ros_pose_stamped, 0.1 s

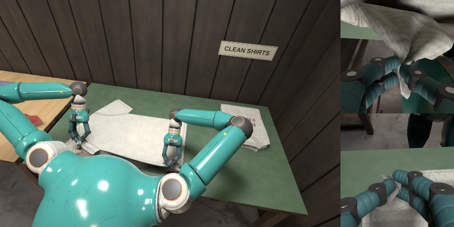R 306 -167 884, -62 -7 -78, -12 99 0, 0, tips 0 -10 145, 12 3 147, -12 4 146. L 254 269 969, -47 -5 -88, 11 -99 0, 0, tips 0 11 146, 12 -5 147, -12 -5 147. Base. Camera -145 -250 1652, 71 16 -69, 26 -96 5
right_pose: {position: {x: 0.3061, y: -0.1665, z: 0.8842}, orientation: {x: 0.058, y: -0.943, z: 0.017, w: 0.328}}
right_gripper: {position: 0.0000}
right_thumb: {thumb_x: 0.0000, thumb_y: -0.0096, thumb_z: 0.1448}
right_index: {index_x: 0.0115, index_y: 0.0027, index_z: 0.1465}
right_middle: {middle_x: -0.0115, middle_y: 0.0037, middle_z: 0.1462}
left_pose: {position: {x: 0.2536, y: 0.2690, z: 0.9690}, orientation: {x: 0.969, y: 0.055, z: -0.241, w: 0.013}}
left_gripper: {position: 0.0000}
left_thumb: {thumb_x: 0.0000, thumb_y: 0.0112, thumb_z: 0.1460}
left_index: {index_x: 0.0115, index_y: -0.0046, index_z: 0.1471}
left_middle: {middle_x: -0.0115, middle_y: -0.0048, middle_z: 0.1473}
base: {forward: 0.0000, left: 0.0000, turn_left: 0.000}

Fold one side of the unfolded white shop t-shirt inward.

right_pose: {position: {x: 0.3094, y: -0.1666, z: 0.8825}, orientation: {x: 0.058, y: -0.935, z: 0.017, w: 0.349}}
right_thumb: {thumb_x: 0.0000, thumb_y: 0.0206, thumb_z: 0.1257}
right_index: {index_x: 0.0115, index_y: -0.0222, index_z: 0.1312}
right_middle: {middle_x: -0.0115, middle_y: -0.0199, middle_z: 0.1323}
left_pose: {position: {x: 0.2647, y: 0.2696, z: 0.9651}, orientation: {x: 0.964, y: 0.055, z: -0.259, w: 0.015}}
left_thumb: {thumb_x: 0.0000, thumb_y: -0.0225, thumb_z: 0.1246}
left_index: {index_x: 0.0115, index_y: 0.0211, index_z: 0.1319}
left_middle: {middle_x: -0.0115, middle_y: 0.0212, middle_z: 0.1318}
base: {forward: 0.0001, left: 0.0000, turn_left: 0.000}
